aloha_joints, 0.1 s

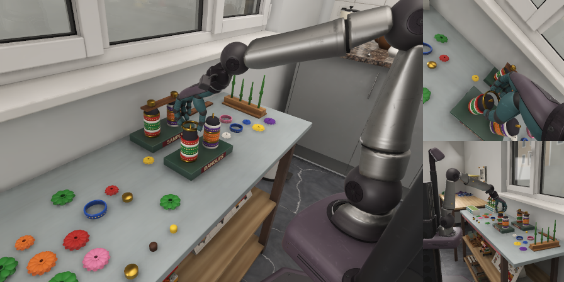R joints 15 12 49 103 -18 33 13, 485 248 157, 0 0 -100, 87 49 0, 49, tips 14 13 124, 21 77 126, 4 79 126, -12 72 122, -28 75 109. Torso joints 468. Base. Camera -120 596 536, 69 -49 -53, -54 -84 8
[0.253, 0.205, 0.849, 1.793, -0.309, 0.578, 0.222, 0.51, 0.014, 0.013, 0.124, 0.021, 0.077, 0.126, 0.004, 0.079, 0.126, -0.012, 0.072, 0.122, -0.028, 0.075, 0.109, 0.468, 0.000, 0.000, 0.000]

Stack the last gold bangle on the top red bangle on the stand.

[0.209, 0.238, 0.809, 1.831, -0.375, 0.515, 0.279, 0.36, 0.015, 0.017, 0.124, 0.021, 0.076, 0.125, 0.004, 0.077, 0.125, -0.012, 0.072, 0.122, -0.028, 0.074, 0.109, 0.468, 0.000, 0.000, 0.000]
